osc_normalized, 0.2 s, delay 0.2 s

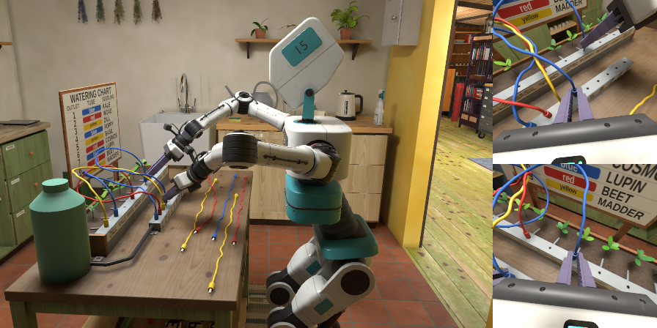R 676 -74 107, 69 23 -69, 33 -95 0, 12. L 569 57 71, 66 -40 -63, -52 -85 0, 12. Base. Camera 242 1375 570, 3 -96 -27, -100 -4 1

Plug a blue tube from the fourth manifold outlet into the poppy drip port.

[0.003, -0.002, -0.006, 0.000, 0.000, 0.000, 1.00, 0.000, 0.000, 0.000, 0.000, 0.000, 0.000, 1.00, 0.000, 0.000, 0.000]
